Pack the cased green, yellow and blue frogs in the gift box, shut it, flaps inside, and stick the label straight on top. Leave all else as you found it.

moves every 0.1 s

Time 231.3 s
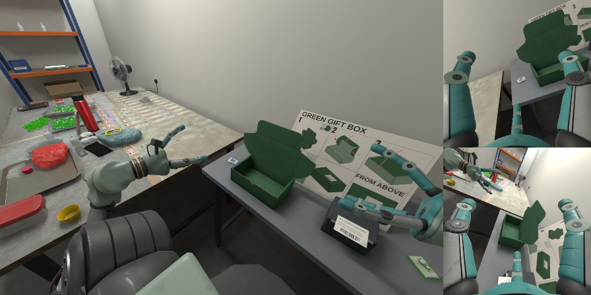C534 R573563310434507575575507566142t500418647i571541647m429541647e604613223 L474579363577507564564485425142t500582647i571459647m429459647e414628283 E550534

R500499498 L500498499
E490502
E466506
E431511
E399516
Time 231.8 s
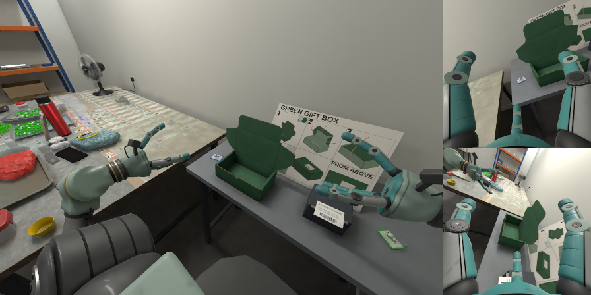C536 R559562321423507563564507577142t500418647i571541647m429541647e604612239 L452578357565507575575485436142t500582647i571459647m429459647e406627268 E540536

R500498499 L500499498 E378519
E375520
E390518
E421513
hold
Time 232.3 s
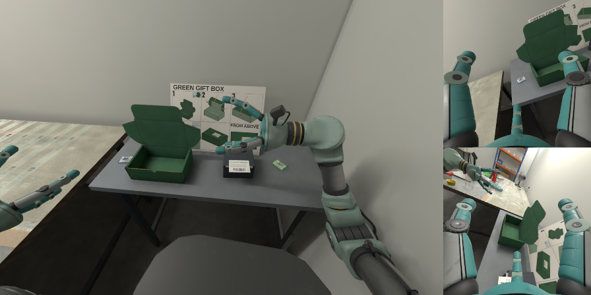C541 R501560338401507512513507599142t500418647i571541647m429541647e582610293 L391576312515507599598485486142t500582647i571459647m429459647e400625212 E508541

hold
hold
hold
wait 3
R501498499 L501497499
R501493499e500495500 L501492499e499494501
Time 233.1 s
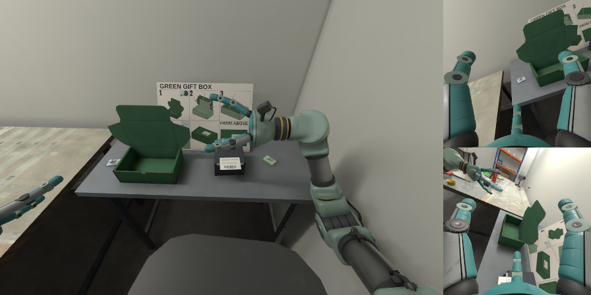C541 R497560338401507508509507599142t500418647i571541647m429541647e580610297 L388576307511507599598485490142t500582647i571459647m429459647e401625208 E506541

R501486499e500488500 L501486499e499487501
R501478498e500480500 L501478499e500480501
R501472498e500474501 L501472499e498474501
R501467498e500470502 L501467498e495471502
R501468499e500470502 L500467499e496471502
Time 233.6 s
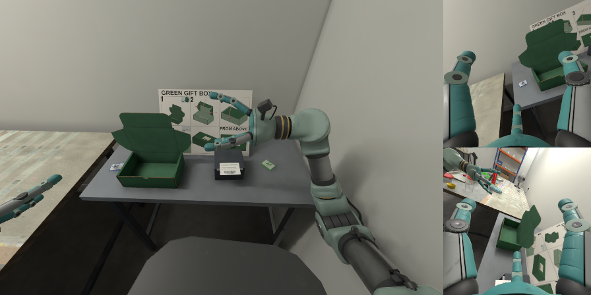C541 R497559338401507508509507599142t500418647i571541647m429541647e580610297 L388575307511507599598485490142t500582647i571459647m429459647e400624208 E506541

R501469499e500471502 L500468499e497471502
R501471499e500472500 L501470499e499472501
R501471499e500472500 L501471499e500472501
R501471499e500472500 L501471498e500472500
R501471499e500472500 L501471498e500473500
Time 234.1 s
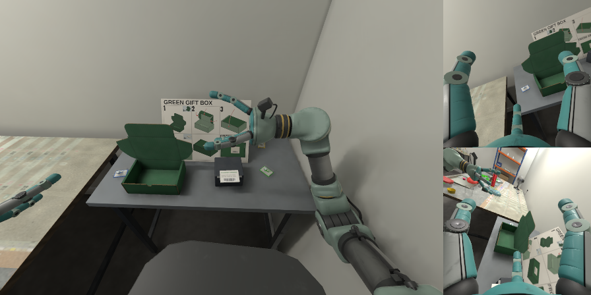C541 R497558338401507508509507599142t500418647i571541647m429541647e580610298 L388574307511507599598485490142t500582647i571459647m429459647e399625208 E506541

R501472499e500473500 L501472498e500473500
R501472498e500474500 L501472499e500474501
R501474498e499474499 L501473499e501474501
R501472498e499473499 L501472499e501473501
R501471499e499472500 L501470499e500472501
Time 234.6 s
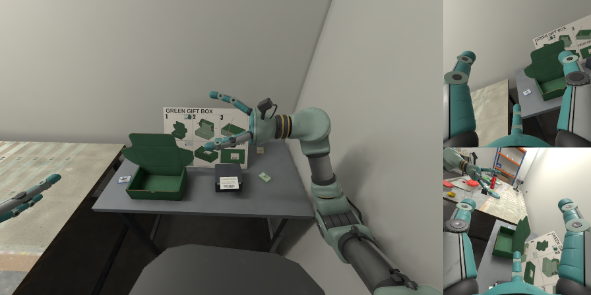C541 R497559338401507508509507599142t500418647i571541647m429541647e580609297 L388574307511507599598485490142t500582647i571459647m429459647e399624208 E506541

R501471499e500472500 L501471499e501472500
R501476499e500475497 L501475499e504474499
R501483499e500481496 L501483499e506481499
L501490498
hold
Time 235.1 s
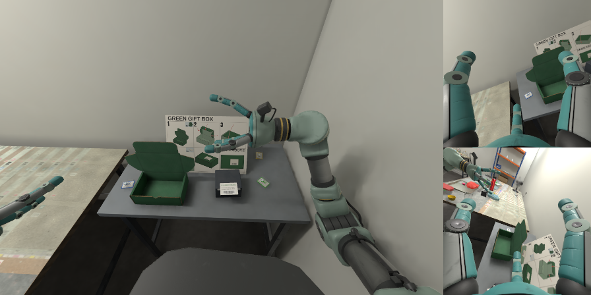C541 R497560338401507508509507599142t500418647i571541647m429541647e580611296 L388576307511507599598485490142t500582647i571459647m429459647e401625207 E506541

hold
hold
hold
R501497498t500502500i497498500m503498500 L501498499
Rt500504500i493496501m504498500
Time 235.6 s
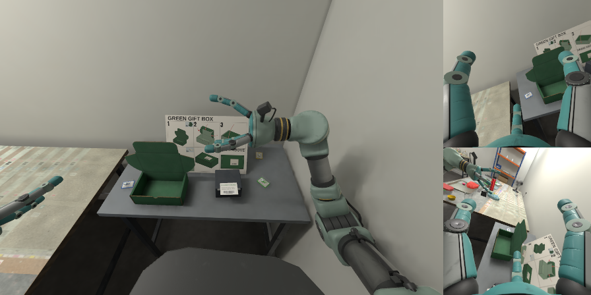C541 R497560338401507508509507599142t500420647i569540647m431540647e580611296 L388576307511507599598485490142t500582647i571459647m429459647e401625207 E506541

Rt500524506i478487506m505497500
Rt500533507i478487505m506496501
Rt500533505i478487503m507496501
Rt500533500i478487500m507496500
Rt500533496i479488499m506497499
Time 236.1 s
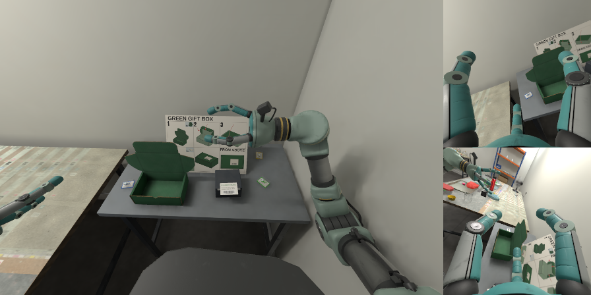C541 R497560338401507508509507599087t500461654i540523652m440534648e580611296 L388576307511507599598485490142t500582647i571459647m429459647e401625207 E506541

Rt500532493i482490499m506497499
Rt500520494i483491498m504498499
Ri484491497
Ri484491496
hold
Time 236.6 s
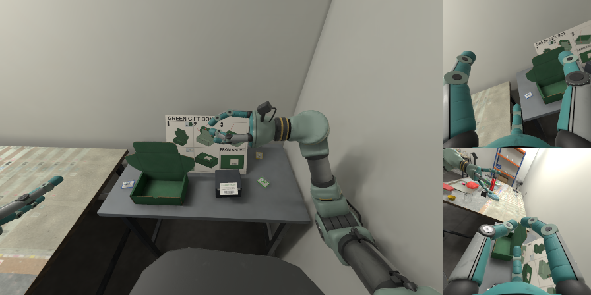C541 R497560338401507508509507599039t500492647i511507648m446531646e580611296 L388576307511507599598485490142t500582647i571459647m429459647e401625207 E506541

hold
Ri497498499
hold
hold
R502497497
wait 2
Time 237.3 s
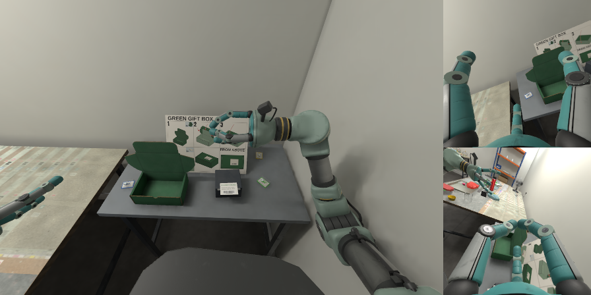C541 R497560338401507508509507599036t500492646i508505647m446531646e580610296 L388576307511507599598485490142t500582647i571459647m429459647e401625207 E506541

hold
hold
B501502502
B504508512
B510518527
B516529542
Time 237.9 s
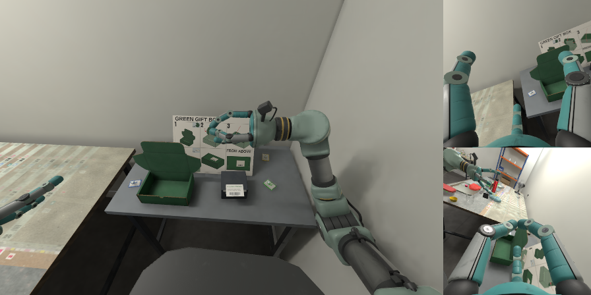C541 R497560338401506508509507599036t500492646i508505647m446531646e580610296 L387575308511507599598485490142t500582647i571459647m429459647e400625210 E506541

B520539555
B523547565
B525551572
B526553574
B525551572
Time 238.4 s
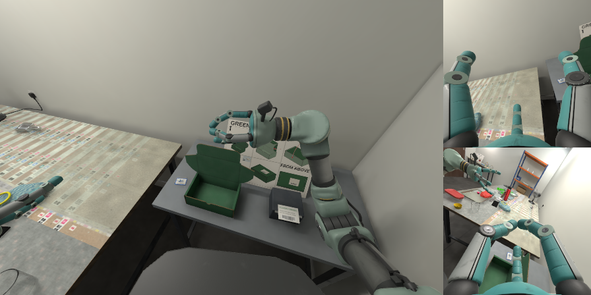C541 R497560337401507508509507599036t500492646i508505647m446531646e584610292 L388576307511507599598485490142t500582647i571459647m429459647e403625207 E506541

B523547567
B520540558
B516531545
B511521529
B505510514
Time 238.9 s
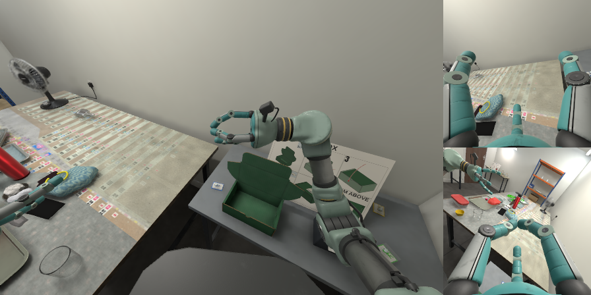C541 R498560337401507508509507599036t500492646i508505647m446531646e583610294 L389576307511507599598484490142t500582647i571459647m429459647e403625206 E506541

hold
hold
hold
hold
hold
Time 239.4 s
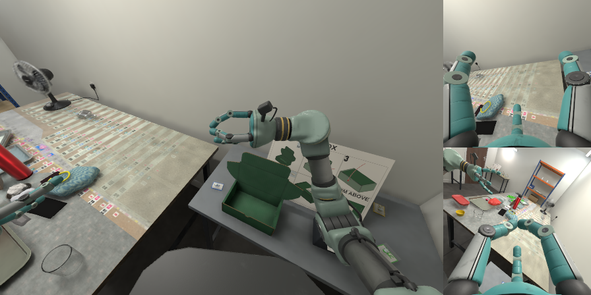C541 R497560338401507508509507599036t500492646i508505647m446531646e579610297 L388576307511507599598485490142t500582647i571459647m429459647e400625208 E506541

hold
hold
hold
hold
hold
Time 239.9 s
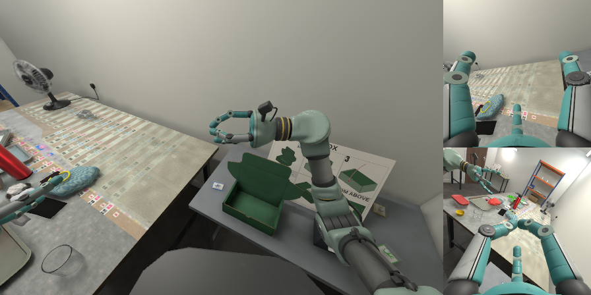C541 R497560338401507508509507599036t500492646i508505647m446531646e580610297 L388576307511507599598485490142t500582647i571459647m429459647e401625208 E506541

hold
hold
hold
hold
R502497498500500501500
R503496497500499502500e503499500
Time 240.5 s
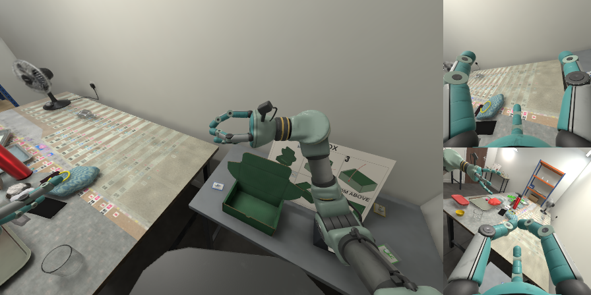C541 R497560338401507508509507599036t500492646i508505647m446531646e580610296 L388576307511507599598485490142t500582647i571459647m429459647e401625207 E506541

R503494496499499503500e505499499
R503492495499498504500e507498499
R504489493498498505500e508497499
R505486493498498507500e510497499
R507484492497498508500e511497498
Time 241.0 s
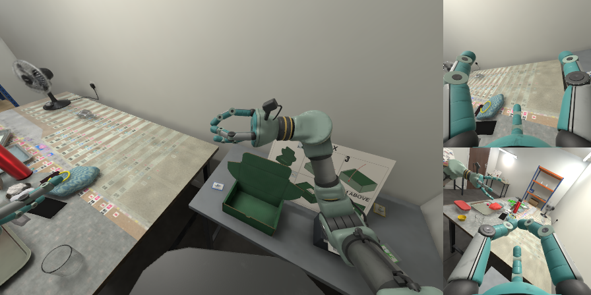C541 R498557336400501506506509599036t500492646i508505647m446531646e583610296 L388576307511507599598485490142t500582647i571459647m429459647e401625207 E506541

R508482492496497509500e513497498
R509480491494496511500e514496497
R511478491493496512500e516495496
R513476492492496513500e517495495
R515474493491497514500e519494495
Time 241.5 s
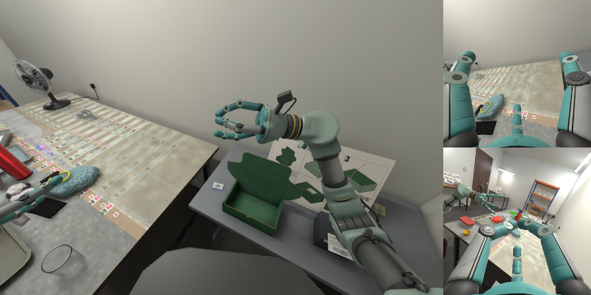C541 R501548333401487502499518598036t500492646i508505647m446531646e589608295 L388576307511507599598485490142t500582647i571459647m429459647e401625207 E506541

R517472494489497515500e520494495
R519471496487497516500e521493494
R522469498485497517500e522492493
R525469502483498518500e523491492
R528470506481499518500e524491491
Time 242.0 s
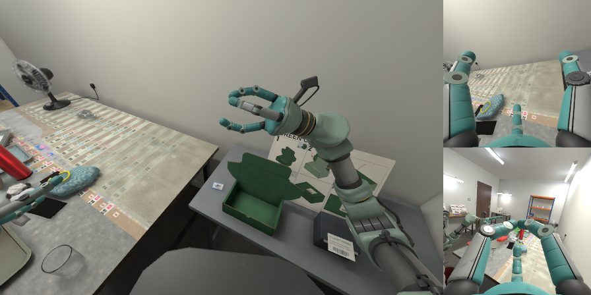C541 R509536332406466502490535593036t500492646i508505647m446531646e598605292 L388576307511507599598485490142t500582647i571459647m429459647e401625207 E506541

R531471510478499519500e524491490
R533473515476500519500e524490490
R535476520474501519500e525489489
R537480525472502519500e525488488
R539485530470503519500e525487487
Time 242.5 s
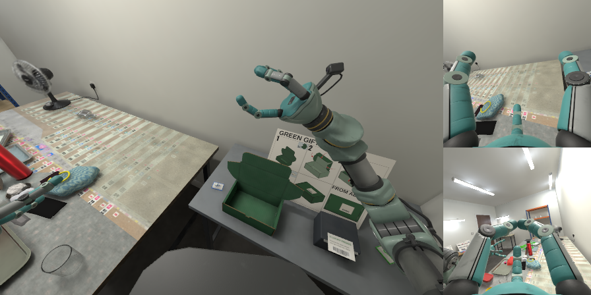C541 R521526338416448516479557579036t500492646i508505647m446531646e608600288 L388576307511507599598485490142t500582647i571459647m429459647e401625208 E506541

R541491535467504519500e525487485
R543499538465506518500e525486484
R544507541464507517500e525485484
R545516541463508516500
R546524542461510515500
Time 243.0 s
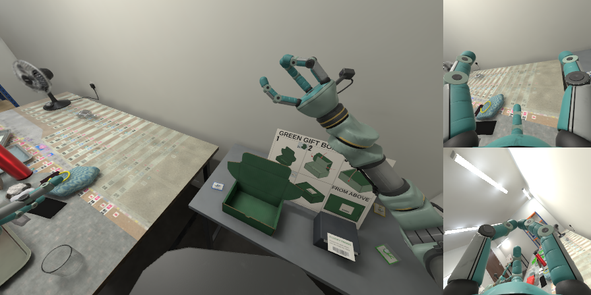C541 R540525357434445551464583543036t500492646i508505647m446531646e619594282 L388576307511507599598485490142t500582647i571459647m429459647e401625208 E506541

R548533540460511515500e524483481
R551540537459513514500e523483481
R554547532458514513500e522483480
R556553526457516512500e522481480
R558556518457518511500e521480480
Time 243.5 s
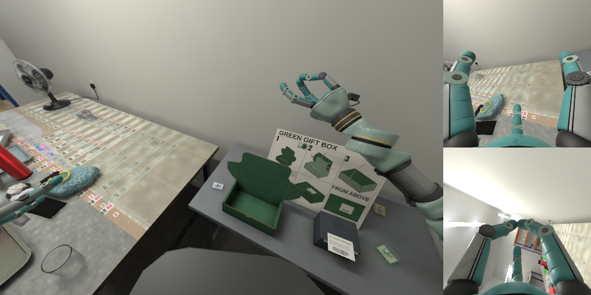C541 R561543373455474586451587500036t500492647i508505647m446531646e629587274 L388576307511507599598485490142t500582647i571459647m429459647e400625208 E506541

R560557510458519511500e519480480
R561556501460520510500e518480480
R561553492462521509500e516481481
R559549484464521507500e515482482
R556544477466520506500e513483483
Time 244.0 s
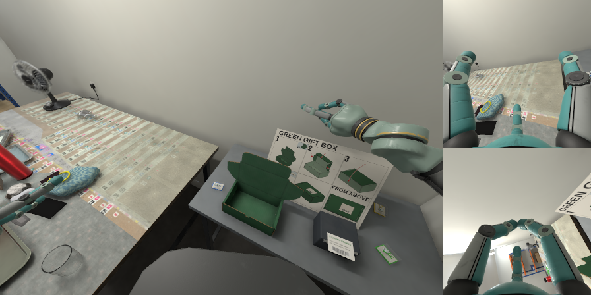C541 R587567375482522596435570471036t500492647i508505647m446531646e636579265 L388576307511507599598485490142t500582647i571459647m429459647e400625208 E506541

R553538471469520504500e512484483
R550533467471519503500e510484485
R547528463473518502500e510484484
R543524461474517502500e508485487
R540520460476515501500e507487487
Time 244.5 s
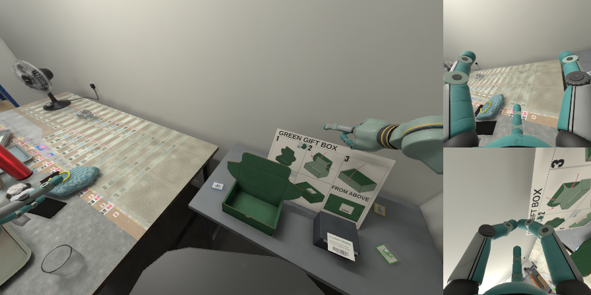C541 R608583362503558581423553465036t500492647i508505647m446531646e641573258 L388576308511507599598485490142t500582647i571459647m429459647e400625208 E506541

R536517459478514500500e506488488
R533513460480513499500e506488488
R530510460481512498500e505488490
R527506462483510498500e504489491
R524504465485509498500e504491490
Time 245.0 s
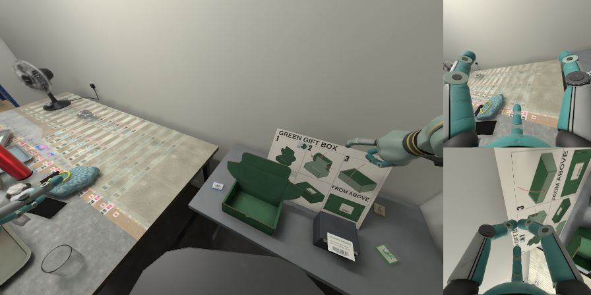C541 R622589345517578560417544465036t500492646i508505647m446531646e643567252 L388576308511507599598485490142t500582647i571459647m429459647e400625208 E506541

R521502468487507498500e503493491
R518501471488506498500e502493494
R516500474489505498500e502495494
R514499477491505498500
R511498481493504498500
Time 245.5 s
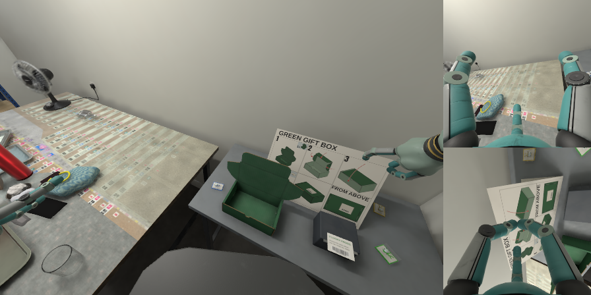C541 R630591333524586544415541466036t500492647i508505647m446531646e645565248 L388576308511507599598485490142t500582647i571459647m429459647e400625208 E506541

R509498485495503498500
R506498488496502498500
R504498492
hold
hold
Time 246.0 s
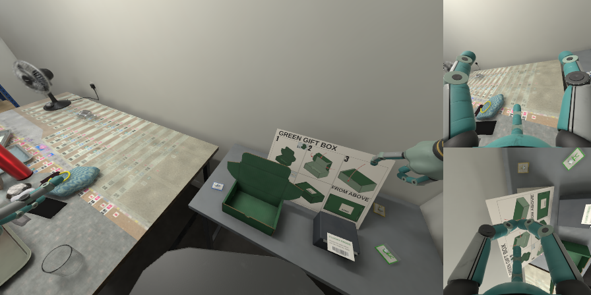C541 R633591329527588539415541466036t500492647i508505647m446531646e645563247 L388576308511507599598485490142t500582647i571459647m429459647e400625208 E506541

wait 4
R498498499
hold
R498499499
hold
R499499499
hold
hold
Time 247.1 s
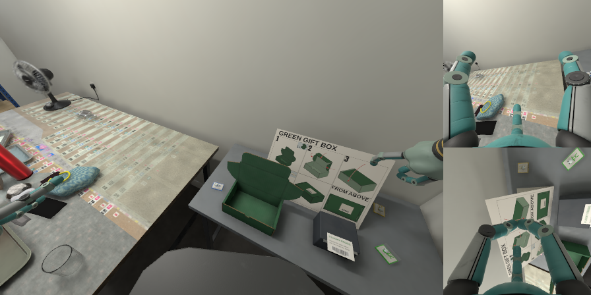C541 R633591329527588539415541466036t500492647i508505647m446531646e645563247 L388576308511507599598485490142t500582647i571459647m429459647e400625208 E506541

R512499500
R529499501
R548500502499501500500
R560501503
R566503504
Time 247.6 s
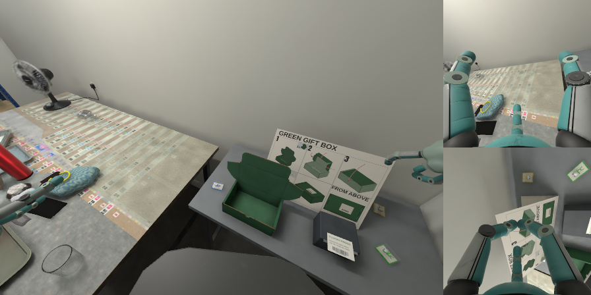C541 R648591330527589538415540466036t500492647i508505647m446531646e646562244 L388576308511507599598485490142t500582647i571459647m429459647e400625208 E506541

R568507504e500506496
R564517504
R558530504
R545544505
R532555504
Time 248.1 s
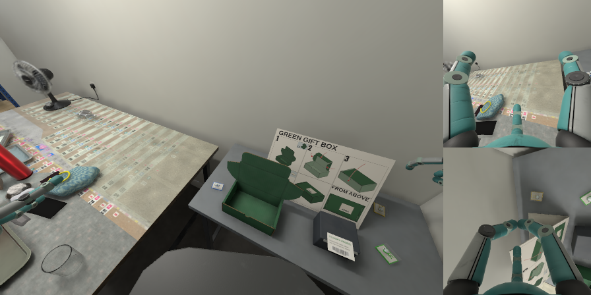C541 R672602333526589537415540466036t500492647i508505647m446531646e645566243 L388576308511507599598485490142t500582647i571459647m429459647e400625208 E506541

R521562504
R513566503
R507568504
R503568504
R499566504
